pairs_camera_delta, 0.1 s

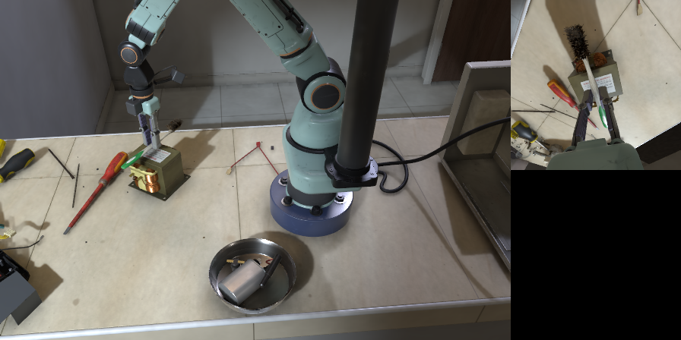R -217 -64 956, 1 77 64, 85 33 -41, 12. Camera 676, -1 -77 -64

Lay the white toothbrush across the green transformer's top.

position x=+1 y=+12 z=+8 rotation rx=-0.2 ry=-1.6 rz=-1.4 grip=-12
